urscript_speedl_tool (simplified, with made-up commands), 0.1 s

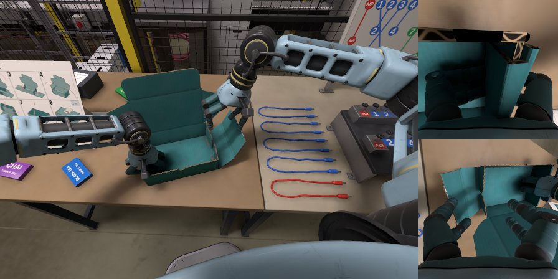R 33 396 350, -30 95 -7, -92 -31 -23, 80, tips 19 -58 131, 19 38 123, -19 40 125, -19 -39 124. L -213 570 282, -11 99 -2, -95 -11 -28, 3, tips 19 11 106, 19 -8 103, -19 -9 102, -19 10 104. Base. Camera 567, 0 81 58, 100 0 0

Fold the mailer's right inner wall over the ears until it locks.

right: speedl(in_tool([-0.002, -0.141, -0.038, -0.42, -0.04, -0.01]), a=5)
right: rq_move(95)
right: set_thumb([0.000, 0.000, 0.000])
right: set_index([0.000, -0.015, -0.011])
right: set_middle([0.000, -0.011, -0.011])
right: set_ring([0.000, 0.022, -0.014])
left: speedl(in_tool([0.000, 0.000, 0.000, 0.00, 0.00, 0.00]), a=5)
left: rq_move(255)
left: set_thumb([0.000, 0.000, 0.000])
left: set_index([0.000, 0.000, 0.000])
left: set_middle([0.000, 0.000, 0.000])
left: set_ring([0.000, 0.000, 0.000])
set_base([0.000, 0.000, 0.00])
